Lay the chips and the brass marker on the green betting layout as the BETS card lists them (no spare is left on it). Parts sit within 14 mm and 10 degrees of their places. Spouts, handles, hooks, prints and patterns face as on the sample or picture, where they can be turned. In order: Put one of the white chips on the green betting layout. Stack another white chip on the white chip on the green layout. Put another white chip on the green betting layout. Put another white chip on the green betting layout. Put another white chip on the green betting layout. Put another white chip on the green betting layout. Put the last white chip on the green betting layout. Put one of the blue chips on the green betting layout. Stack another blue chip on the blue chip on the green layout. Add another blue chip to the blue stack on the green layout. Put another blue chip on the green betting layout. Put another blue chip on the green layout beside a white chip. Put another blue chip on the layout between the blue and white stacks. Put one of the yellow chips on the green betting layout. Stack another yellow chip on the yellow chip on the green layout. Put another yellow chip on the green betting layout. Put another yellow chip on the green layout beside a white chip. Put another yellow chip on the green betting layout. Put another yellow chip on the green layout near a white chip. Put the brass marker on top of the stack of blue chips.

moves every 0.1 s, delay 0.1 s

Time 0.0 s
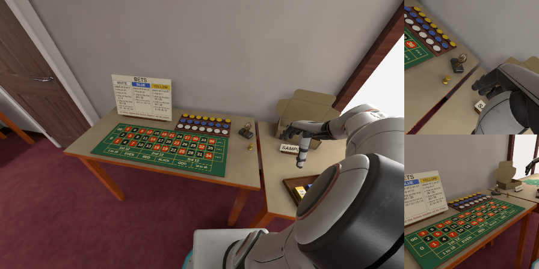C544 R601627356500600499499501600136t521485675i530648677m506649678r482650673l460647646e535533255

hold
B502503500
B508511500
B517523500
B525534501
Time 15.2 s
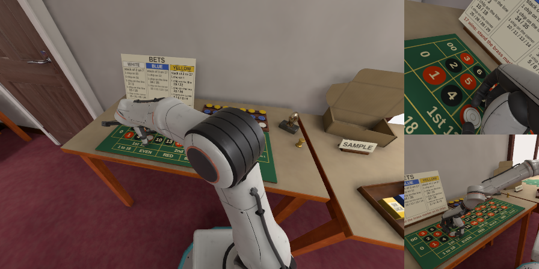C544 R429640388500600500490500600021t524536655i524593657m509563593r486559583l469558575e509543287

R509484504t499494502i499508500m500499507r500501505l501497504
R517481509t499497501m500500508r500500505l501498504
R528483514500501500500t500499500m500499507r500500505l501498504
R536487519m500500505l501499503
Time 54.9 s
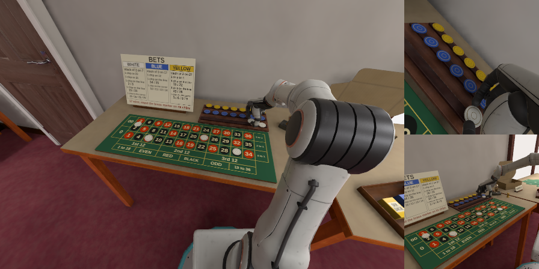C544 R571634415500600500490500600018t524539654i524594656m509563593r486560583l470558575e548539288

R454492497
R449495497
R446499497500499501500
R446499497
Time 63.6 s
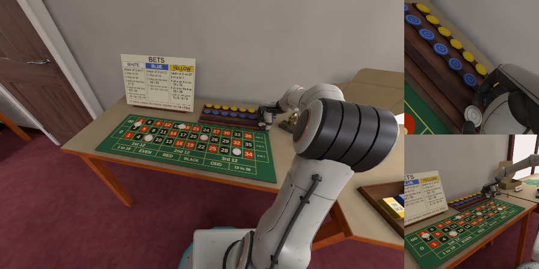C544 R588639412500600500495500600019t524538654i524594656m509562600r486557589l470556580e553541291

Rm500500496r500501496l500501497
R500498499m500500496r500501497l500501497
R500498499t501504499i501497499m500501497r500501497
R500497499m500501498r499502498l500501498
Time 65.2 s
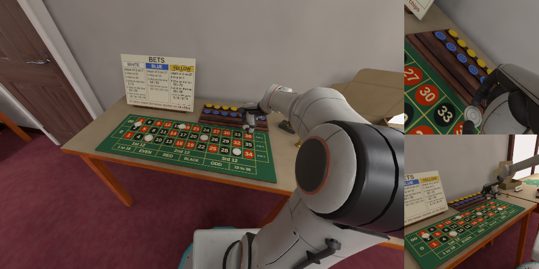C544 R558630395501600501495499600018t524539655i525594657m509563593r486560583l469558575e541534268

R457500475
R457500476
R458502476
R460504477
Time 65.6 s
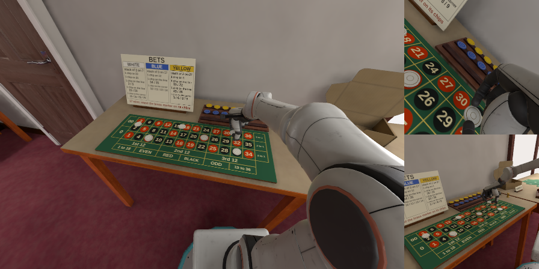C544 R539630385501600501495499600018t524539655i525594657m509563593r486560583l469558575e538533255

R464508480
R471512484
R480515488
R489515493
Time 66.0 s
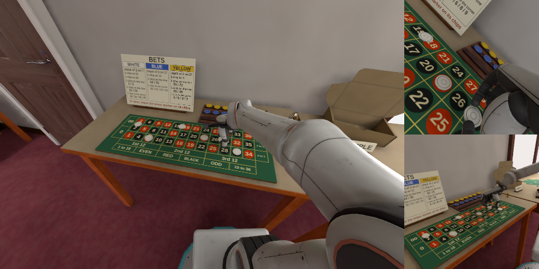C544 R525635377501600500495500600018t524539655i525594657m509563593r486560583l469558575e539534248

R495513497
R499509499500500501500
R500505500
hold
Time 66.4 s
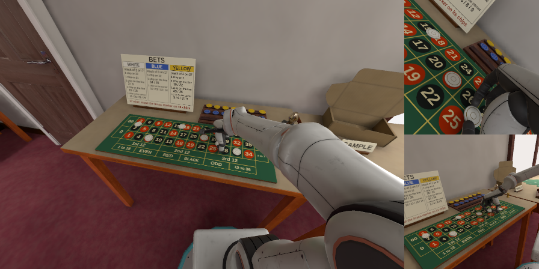C544 R522640376501600500495500600018t524539655i525594657m509563593r486560583l469558575e540534249

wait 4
R501500500
hold
hold
hold
Rt500502499i500498499
R501500500t500501500i500499500
Rt500499500i500501500
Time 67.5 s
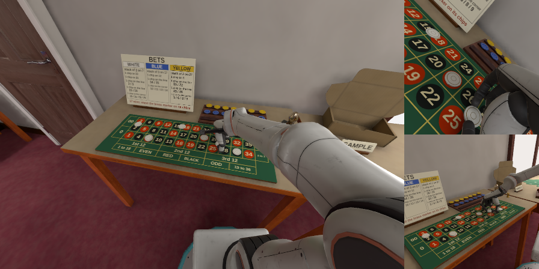C544 R522640376500600500495500600018t524539655i525594657m509563593r486560583l469558575e539534249

R501498499t500498500i500502500
R500494499t500497500i500503500
R500490501t499496500i499505500m500500502r500499502l500499502
R499485508500501500500t499495500i499506500m500499507r500498506l500500504
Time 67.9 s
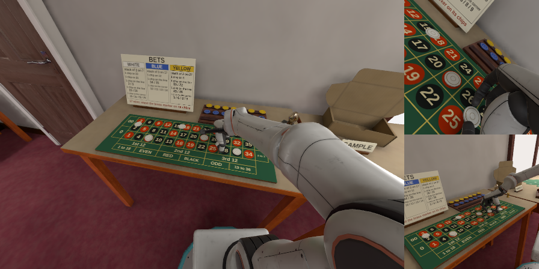C544 R523639376500600500495500600021t524537655i524596657m509563593r486560583l469558575e539534249

R497481516m500499508r500498506l500500504
R495482527500501500500m500499508r500499506l500500504
R493487537500502500500m500500505r500499504
R492492544m500500504r500500503l500500502
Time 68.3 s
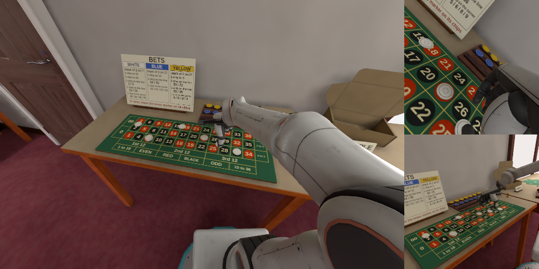C544 R521632383500600500497500600028t523532655i523601657m509562601r486557589l469558580e539533253

R491496547500502500500r500500503l501500502
R491498548
R491499548502502500500l501499501
R491499548502502500500l500499501
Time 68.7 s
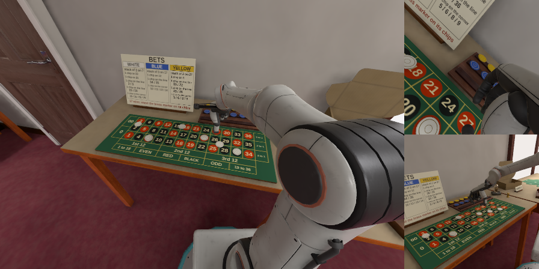C544 R518630403500600498499502600028t523532655i523601657m509562605r486557593l469558582e536534273

R491499548502502501500
R491499547502502501500l501499501
R491499548502502500500l501499501
R491501546502502500500
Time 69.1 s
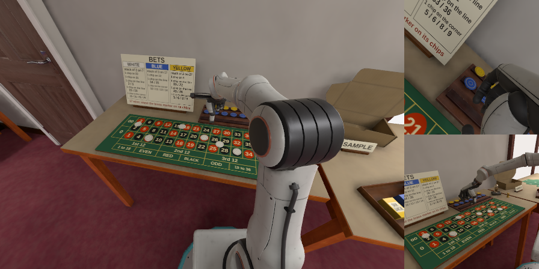C544 R514630424500600499502501600028t523532655i523601657m509562605r486557594l469557583e533540292

R492502543
R494505535502501500500
R496507527502502500500
R497509515
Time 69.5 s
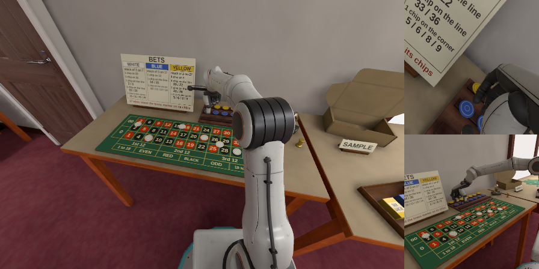C544 R510632442500600499505501600028t523532655i523602657m509562605r486557594l470556584e530549308

R499508506
R500504501
hold
hold
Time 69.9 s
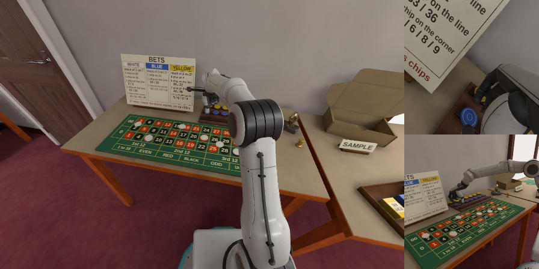C544 R509636447500600500506500600028t523532655i523602657m509562605r486557594l470556584e529553313

hold
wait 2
R501498498
hold
hold
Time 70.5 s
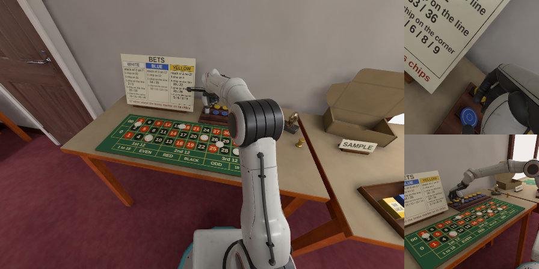C544 R509636447500600500506500600028t523532655i523602657m509562605r486557594l470556584e529552312

hold
R500506500
R500511500
R500510499
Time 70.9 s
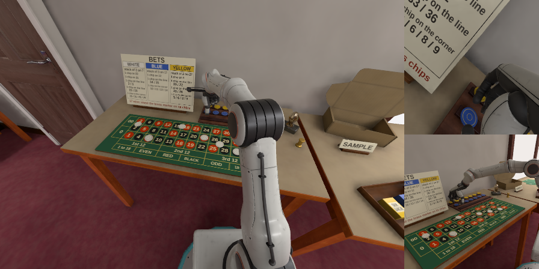C544 R509636447500600500506500600028t523532655i523602657m509562605r486557594l470556584e529552312

R501504499
R501501499
hold
hold
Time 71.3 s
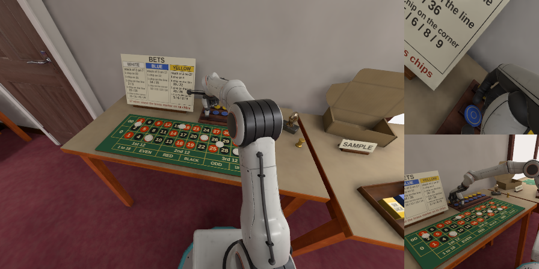C544 R509640447500600500506500600028t523532655i523602657m509562605r486557594l470556584e529553313

Rt501505500i500497500
Rt501507500i501492500
Ri501490500
Rt500504500i501494500
Rt499499500i500499499
